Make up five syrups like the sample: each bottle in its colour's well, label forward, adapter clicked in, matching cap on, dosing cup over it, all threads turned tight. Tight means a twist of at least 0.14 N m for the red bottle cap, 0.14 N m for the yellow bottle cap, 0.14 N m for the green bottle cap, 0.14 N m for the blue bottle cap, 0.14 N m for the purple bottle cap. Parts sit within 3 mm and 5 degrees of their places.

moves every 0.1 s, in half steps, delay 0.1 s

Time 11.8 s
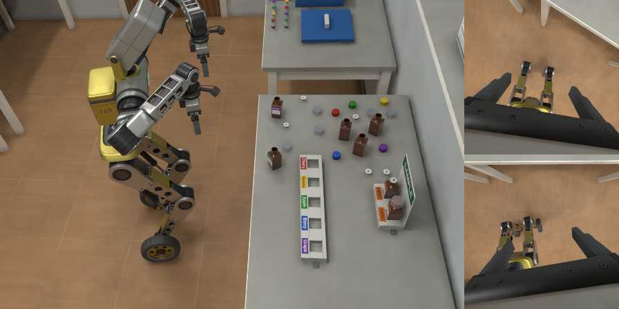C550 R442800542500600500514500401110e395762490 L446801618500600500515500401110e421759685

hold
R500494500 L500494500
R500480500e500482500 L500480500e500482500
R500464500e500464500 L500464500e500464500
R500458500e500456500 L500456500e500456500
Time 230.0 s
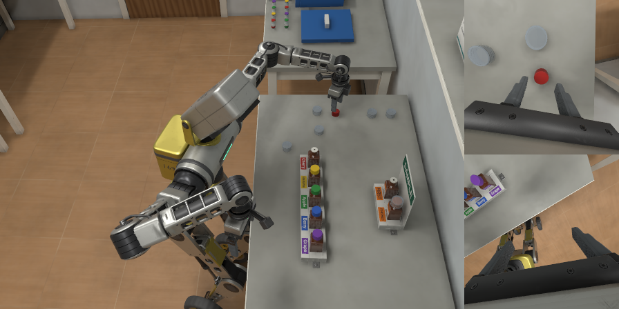C550 R482790417500600500463500407110e416752397 L580856609500600500552500585052e510795625

hold
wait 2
L500520500
L500540500
L500546500
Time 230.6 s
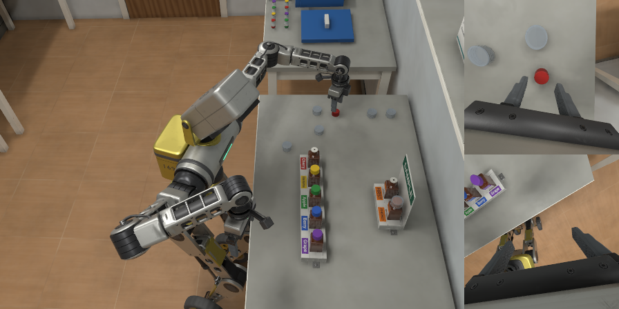C550 R482790417500600500463500407110e416752397 L580858609500600500553500585052e510795625

L500540500
L500524500
hold
hold
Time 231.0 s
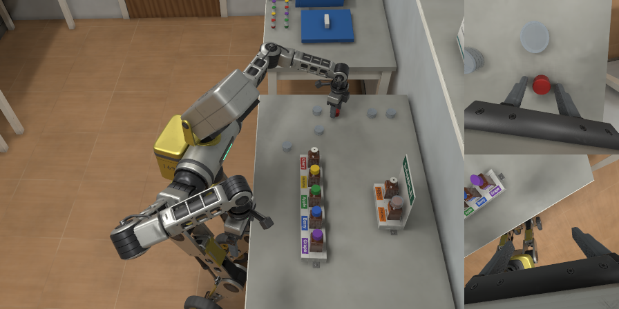C550 R482790417500600500463500407110e416752397 L580866609500600500553500585052e511796624

L500500500500500500460
L500500500500500500460
L500500500500500500460
L500500500500500500490
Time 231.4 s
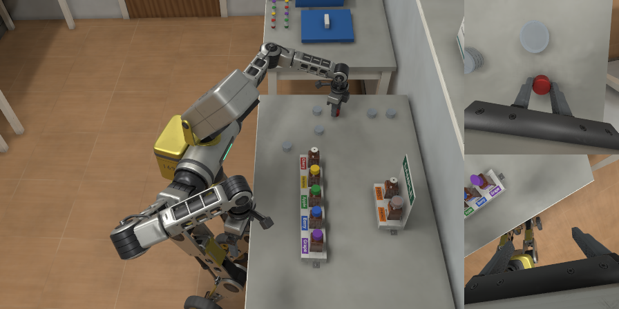C550 R482790417500600500463500407110e416752397 L580866609500600500553500585031e511796624

L500500500500500500490
L500500500500500500490
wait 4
L497476489500494500500
L490452473500484500500
L475442442500464500500
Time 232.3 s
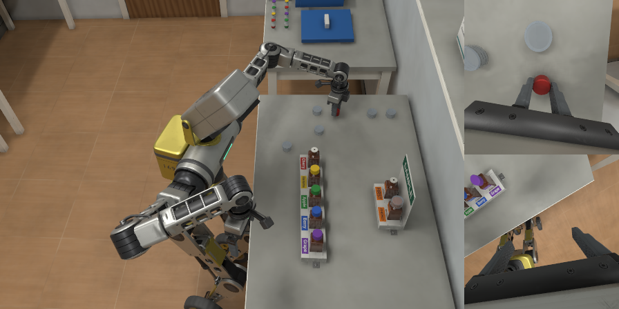C550 R483790418500600500463500407110e416752397 L580863607500600500550500587031e510796624

L464446414500444500500
L458452397501428501500
L455458394499416501500
L456460396499410501500
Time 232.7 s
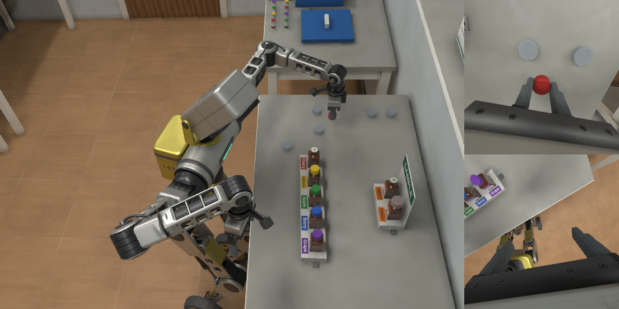C550 R482790417500600500463500407110e416752397 L572851589501600501508499600031e509795625

L458462397499408501500
Re500500500 L458464397499406501500e538494478
L458464397500406500500
L458462397500406500500
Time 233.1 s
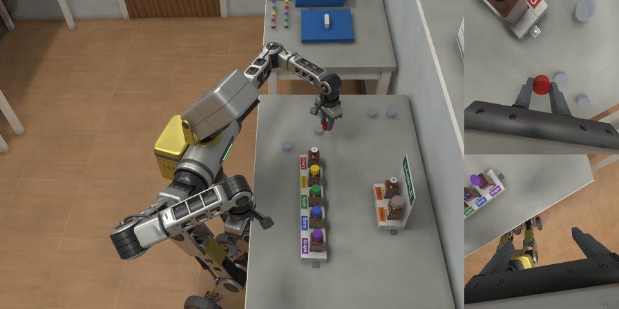C550 R482790417500600500463500407110e416752397 L562842564501600501437500578031e517794621

L455464394499408501500
L456462393499416501500
L456466396499426501500e566478436
L465480416500446500500
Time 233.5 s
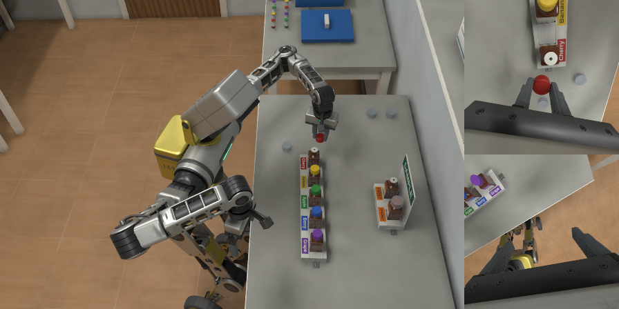C550 R482790417500600500463500407110e416752397 L552834541500600501404500527031e531791609

L477496441500466500500
L487502468499482501500
L494502489
hold
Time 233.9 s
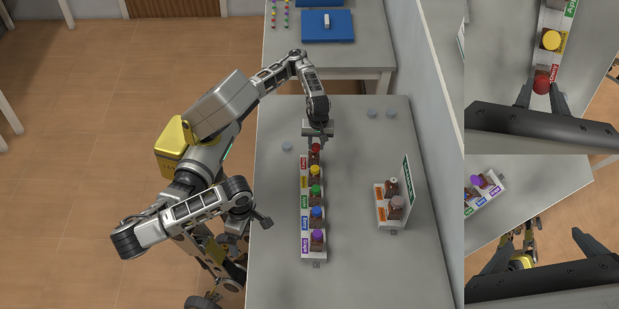C550 R482790417500600500463500407110e416752397 L548834533500600501401500511031e536790603

hold
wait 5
L501502501
L501504504
L499506507
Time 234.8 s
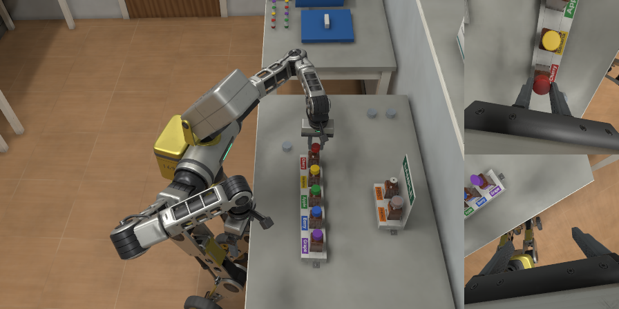C550 R482790417500600500463500407110e416752397 L549834533500600500401500512031e535790604

L499506507
L500508508
L500508508
L500508508
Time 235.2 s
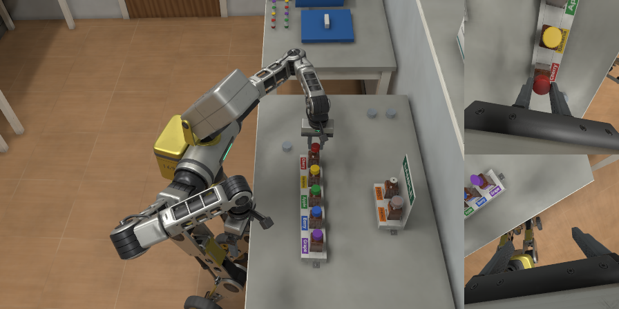C550 R482790417500600500463500407110e416752397 L548836535500600500401500511031e534791605

L499508507
L499508507
L500508506
L500510503
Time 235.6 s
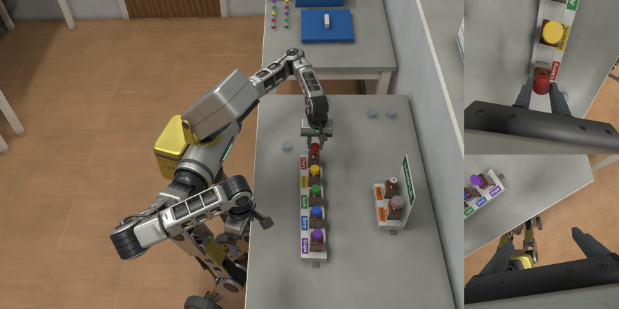C550 R482790417500600500463500407110e416752397 L548837536500600500401500512031e533791606

L500510500
L500510500
L500510500
L500510500
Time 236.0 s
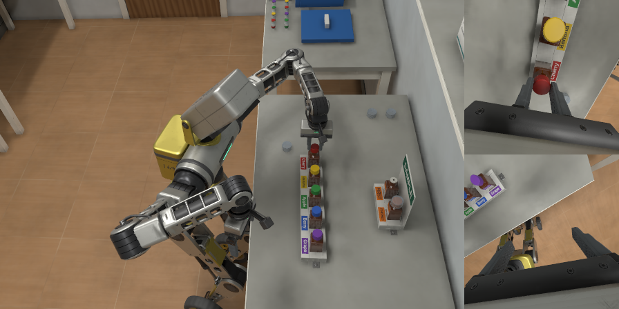C550 R482790417500600500463500407110e416752397 L548840537500600500401500511031e533792607

L500510500
L500510500
hold
hold
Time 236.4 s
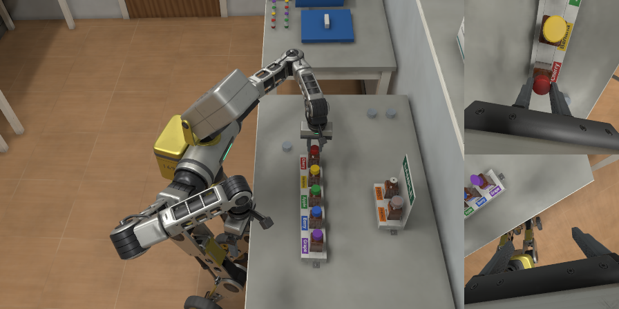C550 R482790417500600500463500407110e416752397 L548841537500600500401500512031e533792607

L500500500
hold
hold
hold
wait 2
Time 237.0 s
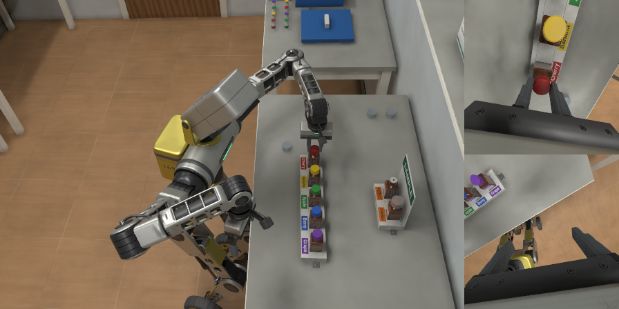C550 R482790417500600500463500407110e416752397 L548841537500600500401500512031e533792607

L501504499500546500500
L501506499500590500500
L501506499500608500500
L500506500500612500500
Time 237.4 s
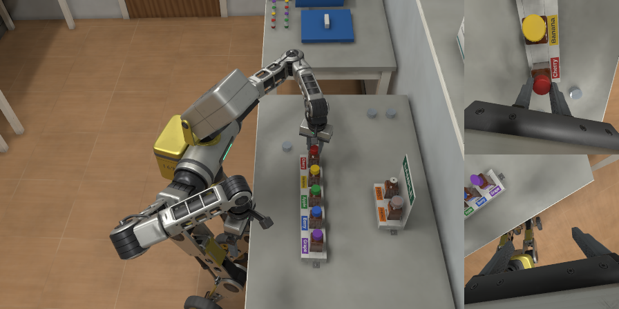C550 R482790417500600500463500407110e416752397 L548841537500600500414500551031e533793607

L500508500499612501500
L501508499499612501500e497498503
L501506499499612499500
L501506499499612499500
